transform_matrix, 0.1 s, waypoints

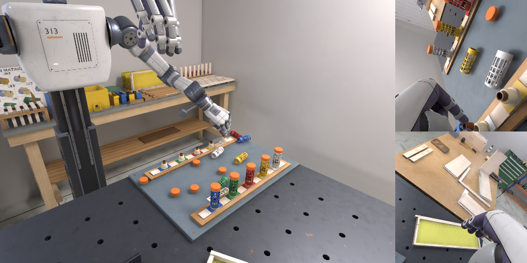R 633 30 1337, 0 0 -100, 100 0 0, 96, tips 15 -12 123, 21 106 124, 4 106 125, -13 107 122, -28 104 102. L 412 475 933, 1 49 -87, -100 2 0, 1, tips 15 -34 124, 16 -55 126, 7 -45 63, -10 -43 56, -22 -42 51. Base. Camera 1039 -214 1378, -69 59 -43, 65 76 1
right matrix: -0.001 1.000 -0.001 0.633 1.000 0.001 0.001 0.030 0.001 -0.001 -1.000 1.337; gripper: 0.096; thumb: 0.015 -0.012 0.123; index: 0.021 0.106 0.124; middle: 0.004 0.106 0.125; ring: -0.013 0.107 0.122; little: -0.028 0.104 0.102
left matrix: -0.011 -1.000 0.012 0.412 -0.872 0.015 0.490 0.475 -0.490 -0.005 -0.872 0.933; gripper: 0.001; thumb: 0.015 -0.034 0.124; index: 0.016 -0.055 0.126; middle: 0.007 -0.045 0.063; ring: -0.010 -0.043 0.056; little: -0.022 -0.042 0.051
base: 0.000 0.000 0.000

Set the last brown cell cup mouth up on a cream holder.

right matrix: 0.000 1.000 -0.001 0.633 1.000 0.000 0.000 0.030 0.000 -0.001 -1.000 1.337
left matrix: -0.010 -1.000 0.007 0.407 -0.869 0.012 0.494 0.483 -0.494 -0.001 -0.869 0.927; gripper: 0.000; thumb: 0.017 -0.046 0.120; index: 0.018 -0.042 0.120; ring: -0.010 -0.044 0.055; little: -0.021 -0.041 0.051
base: 0.000 -0.001 -0.001
